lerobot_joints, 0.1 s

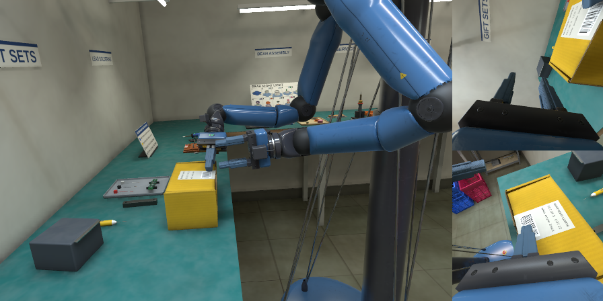R joints -27 10 87 48 -82 106, 424 145 130, -14 76 -63, 98 18 0, 0. L joints -32 -49 125 86 55 14, 324 276 217, 92 38 -9, -8 -4 -100, 50. Torso joints 753. Base. Camera 30 997 449, 35 -90 -28, -94 -35 -6
{"right_j1.pos": -27.0, "right_j2.pos": 10.4, "right_j3.pos": 87.1, "right_j4.pos": 48.4, "right_j5.pos": -82.2, "right_j6.pos": 106.3, "right_grip.pos": 0, "left_j1.pos": -32.3, "left_j2.pos": -49.5, "left_j3.pos": 124.8, "left_j4.pos": 86.0, "left_j5.pos": 54.8, "left_j6.pos": 14.4, "left_grip.pos": 53, "t1.pos": 753.1, "forward.pos": 0.0, "left.pos": 0.0, "turn_left.pos": 0.0}

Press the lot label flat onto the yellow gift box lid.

{"right_j1.pos": -27.0, "right_j2.pos": 10.5, "right_j3.pos": 87.3, "right_j4.pos": 48.0, "right_j5.pos": -82.8, "right_j6.pos": 106.9, "right_grip.pos": 0, "left_j1.pos": -31.9, "left_j2.pos": -49.4, "left_j3.pos": 124.8, "left_j4.pos": 86.0, "left_j5.pos": 54.4, "left_j6.pos": 14.3, "left_grip.pos": 53, "t1.pos": 752.9, "forward.pos": -0.1, "left.pos": 0.0, "turn_left.pos": 0.0}
